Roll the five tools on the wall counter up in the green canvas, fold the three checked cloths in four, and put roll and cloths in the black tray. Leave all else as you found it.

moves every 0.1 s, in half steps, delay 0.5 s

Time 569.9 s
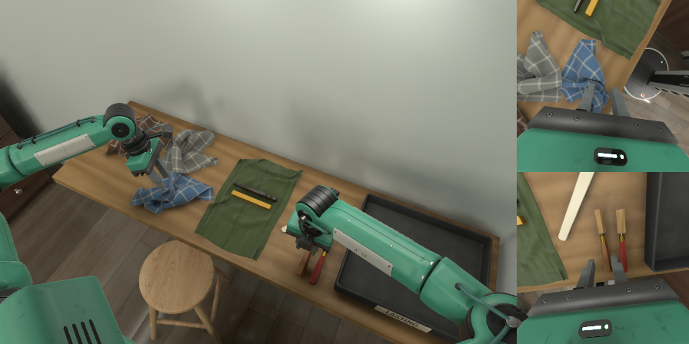C554 R530718351500600500590500456031e590642282 L434705396531594485488488401031e333669368

R507526502
R504518501
hold
R499502498
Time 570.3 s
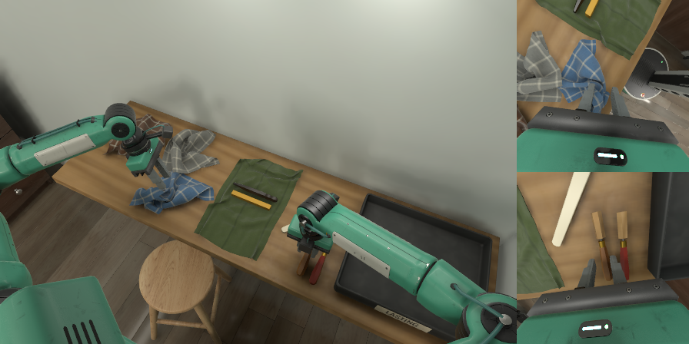C554 R531725352500600500590500456028e590646283 L434705396531594485488488401031e333669368

hold
hold
R501498497500500500495
hold
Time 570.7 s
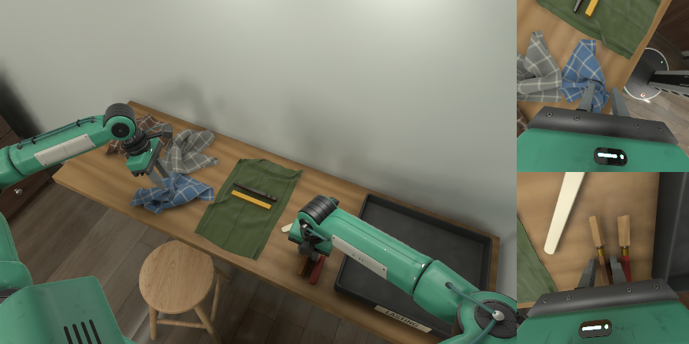C554 R532731353500600500590500456028e590648284 L434705396531594485488488401031e333670368

R501498497500500500495
hold
R499498498500500500495
hold
R499498498500500500495
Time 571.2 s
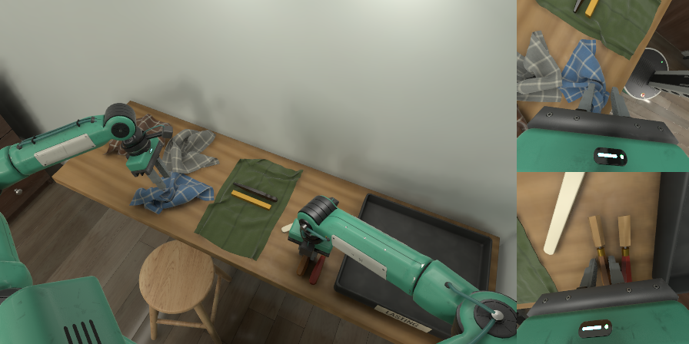C554 R532731353500600500590500456023e590648284 L434705396531594485488488401031e333670368

hold
hold
R499484498
R497468499500502500500
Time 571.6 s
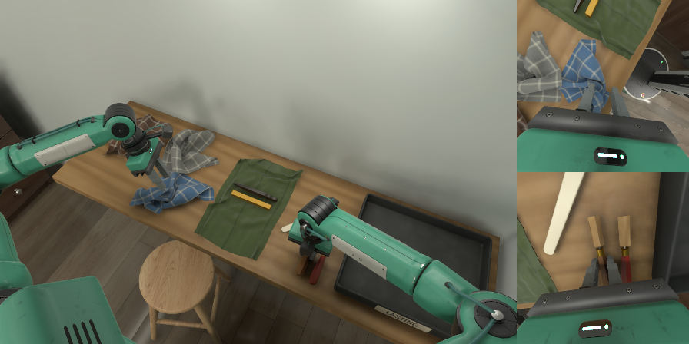C554 R532731353500600500590500456017e590648284 L434705396531594485488488401031e333670368

R495452504500506500500
R493446509500510500500
R490458514500518500500
R489476517500524500500
R485486524502530499500
R481488530502534499500
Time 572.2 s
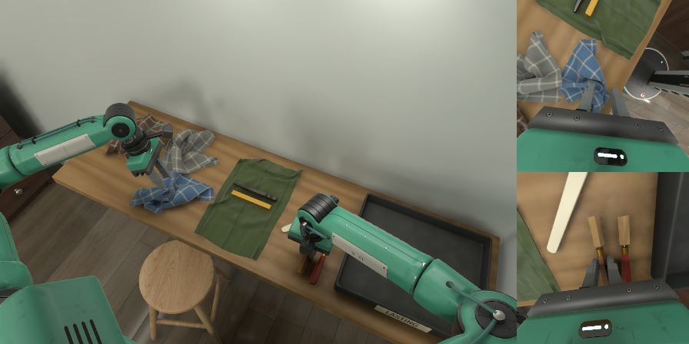C554 R532728353500600500590500456017e590647284 L434705396531594485488488401031e333670368

R479490537500536500500e471492538
R479490541501536502500
R476492547503534501500
R474492547502534499500
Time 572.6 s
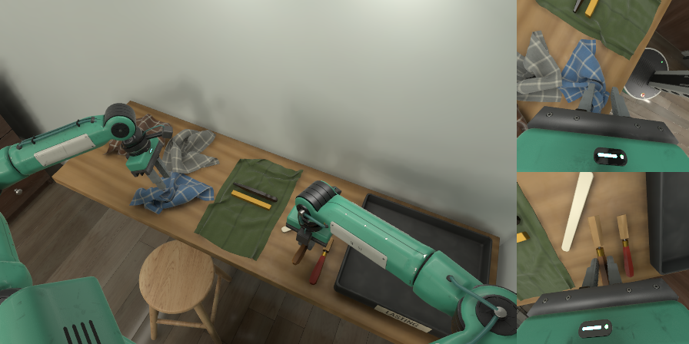C554 R530720356500600499584500445017e588643286 L434705396531594485488488401031e333670368

R473494550502536499500
R472494552502536499500
R472496552500534500500
R473496550500534500500
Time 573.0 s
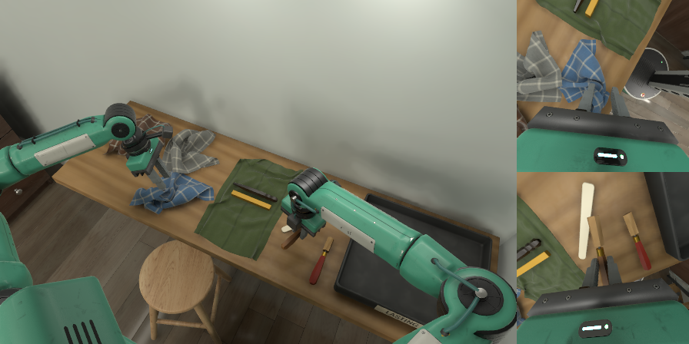C554 R526718364500600499567500426017e582641293 L434705396531594485488488401031e333670368

R474498547503536501500
R474498547503536501500e453502540
R472500548502536499500
R471500550502534499500
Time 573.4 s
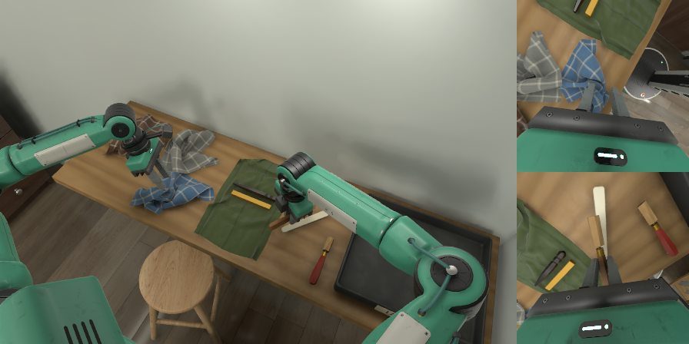C554 R520717375500600500546500411017e575642302 L434705396531594485488488401031e333670368

R470502553502534499500
R469504556500536500500
R470506553500536500500
R471506550503534501500
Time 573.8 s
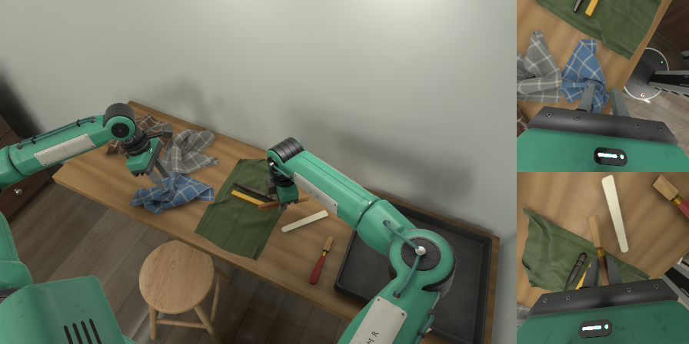C554 R513717387500600500518500402017e563642312 L434705396531594485488488401031e333670368

R473508543503534501500
R475508536502534499500
R480512526502532499500
R483516519502528499500
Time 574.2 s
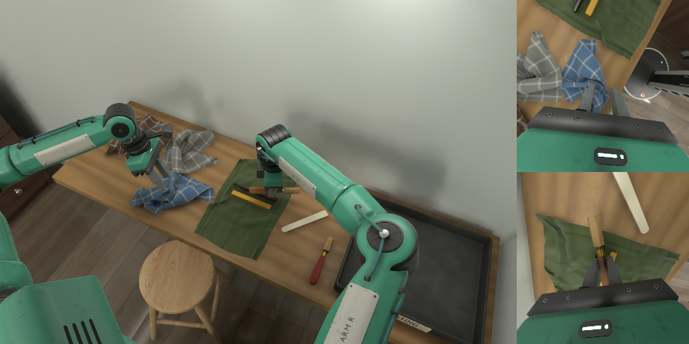C554 R507718398500600499496499400017e554644318 L434705396531594485488488401031e333670368

R489528512502518499500
R490538508500508500500
R492540503
R496530499502502499500
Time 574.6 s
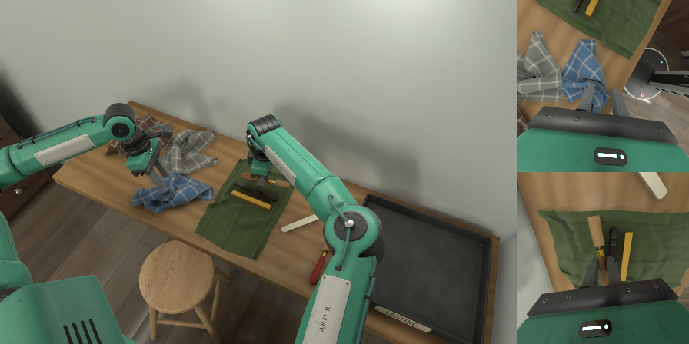C554 R501720409500600500468500405017e540649326 L434705396531594485488488401031e333670368

R499516496
R500504494
R497498491
R495496487
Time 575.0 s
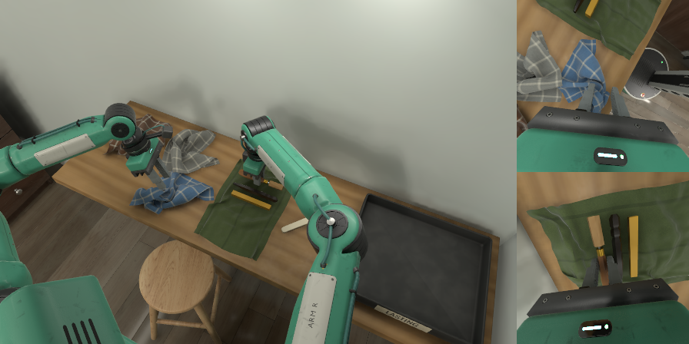C554 R498727412500600499457500410017e535654328 L434705396531594485488488401031e333670368

R495496485
R495498485
R495498487
R497498491498500501500
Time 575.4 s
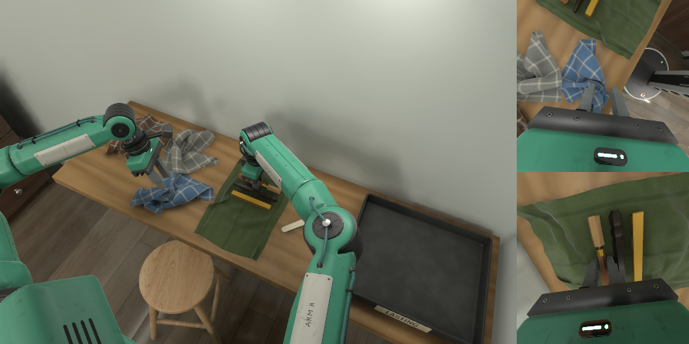C554 R497730412500600500456501410017e536655328 L434705396531594485488488401031e333670368

hold
hold
hold
hold
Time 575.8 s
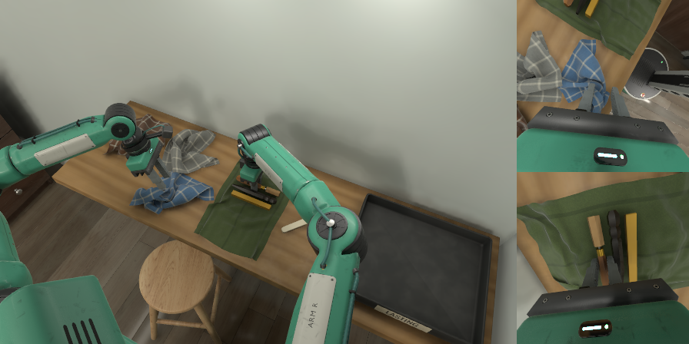C554 R496730409501600500457501410017e537654327 L434705396531594485488488401031e333670368

hold
R501498497500500500506
hold
R501498497503500501510
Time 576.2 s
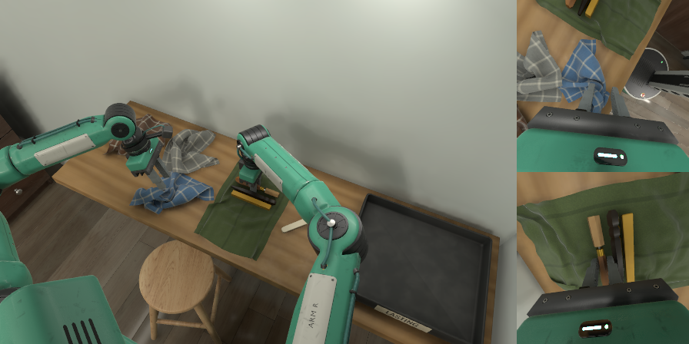C554 R496730408500600499457500410017e537654327 L434705396531594485488488401031e333670368

R501498497503500501504
R503498497500500500500
hold
hold
hold
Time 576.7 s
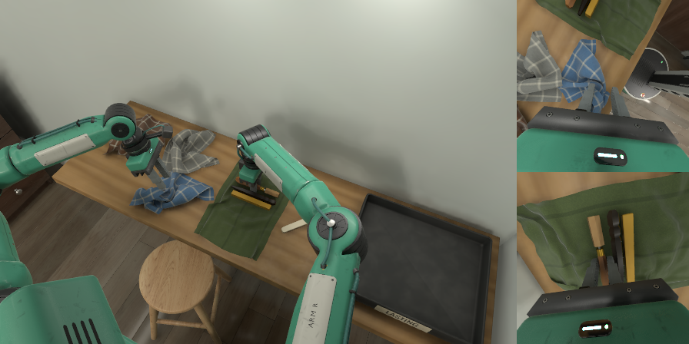C554 R496731409500600499457500410026e537654327 L434705396531594485488488401031e333670368

hold
R501488497
R499476498
R499462498
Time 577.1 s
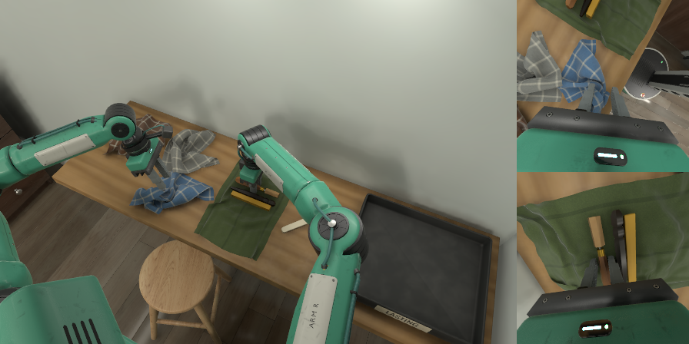C554 R496731409500600500457500410021e538654327 L434705396531594485488488401031e333670368

R501458496
R504460494500496500500
R508468493500488500504
R519472483500480500500
R534476469500472500507e538480482
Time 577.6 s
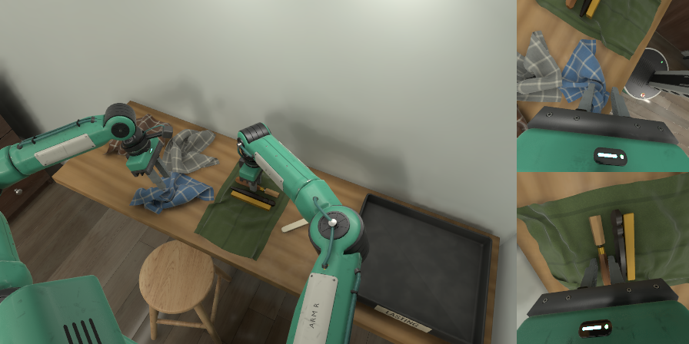C554 R496728409500600500457500410021e538653327 L434705396531594485488488401031e333670368

R551478457500468500500e556476472
R561482449500468500503
R564486448500468500500
R562490448498468501500
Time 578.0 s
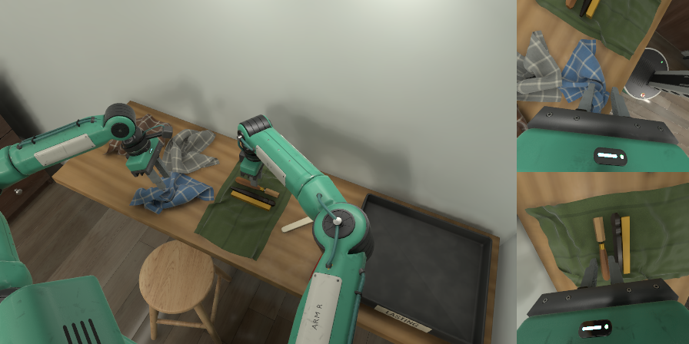C554 R497720408500600500462500408025e539649326 L434705396531594485488488401031e333670368

R555492451498468501500
R550496455500470500503
R545500459500470500500
R543504459498468501500
